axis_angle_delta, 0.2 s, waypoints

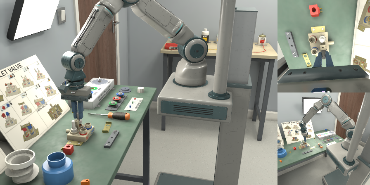R 459 370 81, -1 0 -100, 100 4 -1, 12. Base. Camera -77 1350 603, 26 -90 -36, -96 -28 0

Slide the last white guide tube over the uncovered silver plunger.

position: 0.0 0.0 -0.6; gripper: 0.0
